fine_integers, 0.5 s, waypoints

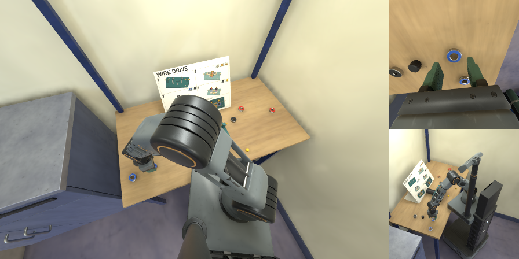R 182 397 61, 1 -1 -100, -91 -41 0, 52. Base. Head 5 60. Camera 7 173 715, 50 4 -86, 8 -100 0
18215,39690,6141,26405,-16983,126,5169,0,0,0,799,10410

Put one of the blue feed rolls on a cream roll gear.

18100,39946,5455,26465,-17026,36,5169,10,2,-1,794,10408
